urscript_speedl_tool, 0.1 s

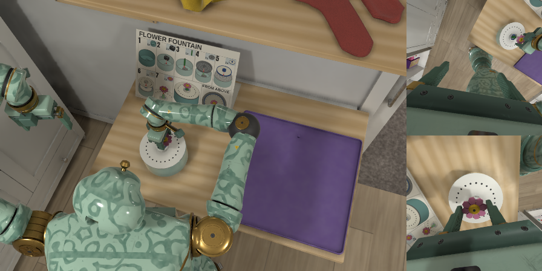R -209 1230 609, 1 100 0, -34 0 -94, 53. L -483 912 504, 1 100 0, 100 -1 -1, 110. Base. Camera 2279, -5 89 45, 100 6 0

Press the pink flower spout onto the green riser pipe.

speedl(in_tool([0.000, 0.000, 0.000, 0.00, 0.00, 0.00]), a=5) # right
rq_move(156) # right
speedl(in_tool([0.000, 0.000, 0.000, 0.00, 0.00, 0.00]), a=5) # left
rq_move(0) # left
set_base([0.000, 0.000, 0.00])
